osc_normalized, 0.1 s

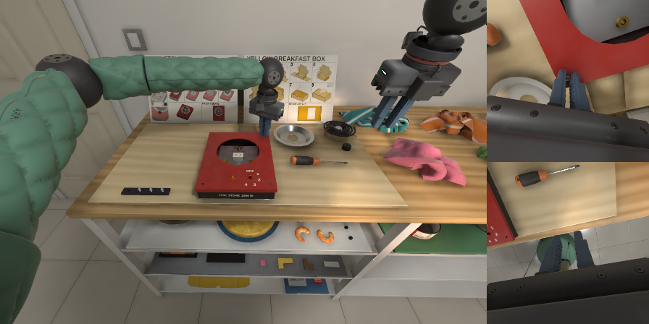R 528 -303 264, 14 0 -99, 0 -100 0, 21. L 764 -70 83, -1 0 -100, 53 85 0, 8. Base. Camera 146 -3 477, 75 1 -66, 2 -100 0

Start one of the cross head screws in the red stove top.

[0.000, 0.000, 0.000, 0.000, 0.000, 0.000, 0.62, 0.000, 0.000, 0.000, 0.000, 0.000, 0.000, 0.91, 0.000, 0.000, 0.000]
